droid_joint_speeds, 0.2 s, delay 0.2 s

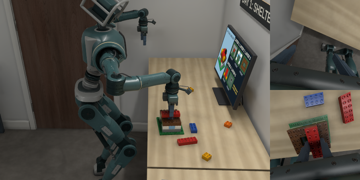R joints 59 92 -63 114 -91 86 27, 347 -444 97, 0 -1 -100, -8 -100 1, 31. L joints 100 89 -83 120 98 -104 33, 332 398 202, 1 0 -100, 0 -100 0, 110. Torso joints 351. Base. Camera 3 -1720 934, 11 87 -47, 99 -13 -1

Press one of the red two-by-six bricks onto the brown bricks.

[-0.06, -0.02, -0.05, -0.04, -0.05, -0.10, -0.01, 1.00, 0.00, -0.02, 0.00, -0.01, 0.00, -0.01, 0.02, 0.00, 0.000, 0.000, 0.000, 0.00]
